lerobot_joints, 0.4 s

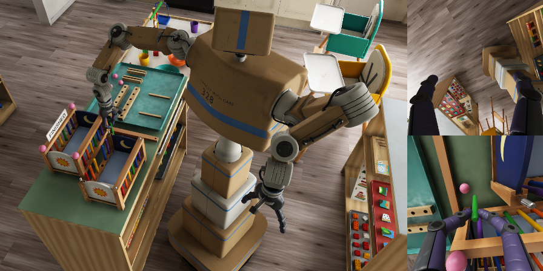R joints 62 76 -95 89 -57 -6 84, 274 -531 144, 0 0 -100, 95 32 0, 7, tips 0 -12 146, 0 11 146. L joints -18 147 15 120 -47 37 -118, 325 373 455, 0 0 -100, 0 -100 0, 126, tips 0 75 146, 0 -74 147. Torso joints 697. Base. Camera 861 561 1439, -50 -42 -76, -67 74 4
{"right_j1.pos": 61.7, "right_j2.pos": 75.6, "right_j3.pos": -95.2, "right_j4.pos": 89.1, "right_j5.pos": -57.0, "right_j6.pos": -6.5, "right_j7.pos": 83.6, "right_grip.pos": 5, "right_thumb_x.pos": 0.0, "right_thumb_y.pos": -12.1, "right_thumb_z.pos": 145.5, "right_index_x.pos": 0.0, "right_index_y.pos": 11.2, "right_index_z.pos": 146.1, "left_j1.pos": -18.2, "left_j2.pos": 146.6, "left_j3.pos": 15.0, "left_j4.pos": 119.6, "left_j5.pos": -47.5, "left_j6.pos": 37.4, "left_j7.pos": -117.9, "left_grip.pos": 100, "left_thumb_x.pos": 0.0, "left_thumb_y.pos": 74.5, "left_thumb_z.pos": 146.0, "left_index_x.pos": 0.0, "left_index_y.pos": -74.1, "left_index_z.pos": 146.5, "t1.pos": 696.9, "forward.pos": 0.0, "left.pos": 0.0, "turn_left.pos": 0.0}

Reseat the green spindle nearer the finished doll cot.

{"right_j1.pos": 73.5, "right_j2.pos": 69.7, "right_j3.pos": -97.2, "right_j4.pos": 84.1, "right_j5.pos": -66.5, "right_j6.pos": -3.4, "right_j7.pos": 68.8, "right_grip.pos": 0, "right_thumb_x.pos": 0.0, "right_thumb_y.pos": -3.2, "right_thumb_z.pos": 142.0, "right_index_x.pos": 0.0, "right_index_y.pos": -2.7, "right_index_z.pos": 140.7, "left_j1.pos": -18.2, "left_j2.pos": 146.6, "left_j3.pos": 15.0, "left_j4.pos": 119.6, "left_j5.pos": -47.5, "left_j6.pos": 37.4, "left_j7.pos": -117.9, "left_grip.pos": 100, "left_thumb_x.pos": 0.0, "left_thumb_y.pos": 74.5, "left_thumb_z.pos": 146.0, "left_index_x.pos": 0.0, "left_index_y.pos": -74.1, "left_index_z.pos": 146.5, "t1.pos": 696.9, "forward.pos": 0.0, "left.pos": 0.0, "turn_left.pos": 0.0}
